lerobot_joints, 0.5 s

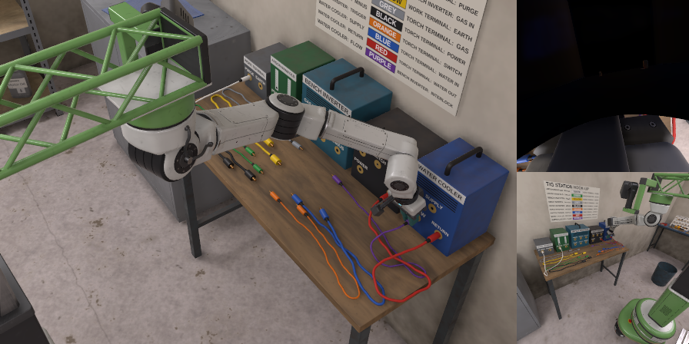R joints -14 71 99 61 -61 -60 -52, 933 -210 889, 35 -3 -94, -8 -100 0, 13. Torso joints 544. Base. Camera -56 -800 2085, 45 58 -68, 78 -63 -2
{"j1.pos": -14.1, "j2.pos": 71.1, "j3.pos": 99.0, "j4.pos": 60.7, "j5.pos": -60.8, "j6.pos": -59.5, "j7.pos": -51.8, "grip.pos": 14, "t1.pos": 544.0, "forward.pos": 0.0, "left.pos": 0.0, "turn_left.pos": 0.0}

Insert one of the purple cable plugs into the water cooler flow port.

{"j1.pos": -13.6, "j2.pos": 70.8, "j3.pos": 98.4, "j4.pos": 59.3, "j5.pos": -60.7, "j6.pos": -58.9, "j7.pos": -50.9, "grip.pos": 0, "t1.pos": 543.9, "forward.pos": 0.1, "left.pos": 0.0, "turn_left.pos": 0.0}
